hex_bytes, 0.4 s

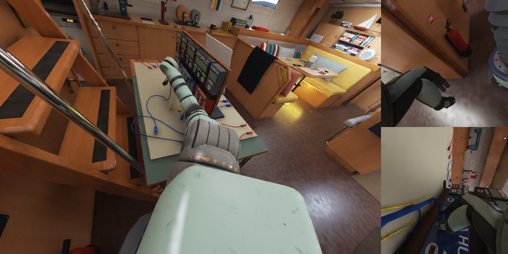R 19 404 778, 66 70 27, -34 -5 94, 2, tips 12 30 104, 14 52 106, 6 38 53. L -134 862 -399, 0 100 0, 90 0 -43, 22, tips 12 -22 104, 18 -57 105, 4 -57 105. Base. Head -75 44. Camera 1312, 13 72 68, 98 -18 0

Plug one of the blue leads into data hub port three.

7C47EC84F800800800FFF8068187E58097E67E1800800800800800800800800800B76800800800800800800800800800800800800800800
